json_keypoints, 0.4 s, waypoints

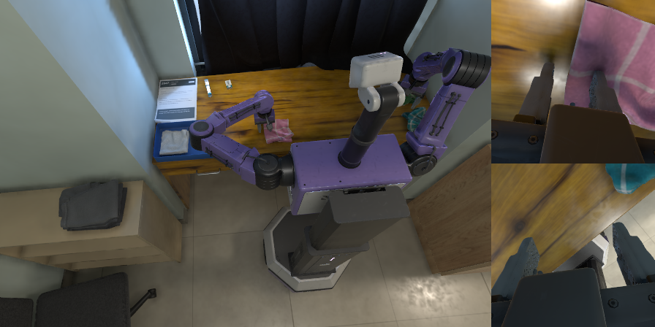R 438 -409 169, 0 -1 -100, -58 -82 1, 84. L 460 206 24, -1 -4 -100, -2 -100 4, 42. Base. Camera -342 318 1179, 47 0 -88, -8 -100 -4
{"right": {"points": [438.6, -408.0, 288.8, 467.9, -366.3, 168.4, 408.2, -451.2, 169.2]}, "left": {"points": [461.3, 211.1, 143.8, 459.8, 175.1, 25.2, 461.0, 236.6, 22.5]}, "base": [0.0, 0.0, 0.000]}

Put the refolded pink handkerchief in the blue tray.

{"right": {"points": [438.5, -408.6, 288.4, 467.7, -366.9, 168.0, 408.1, -451.8, 168.8]}, "left": {"points": [460.6, 210.1, 132.9, 459.5, 174.1, 14.3, 460.7, 235.6, 11.6]}, "base": [0.2, 0.0, 0.000]}
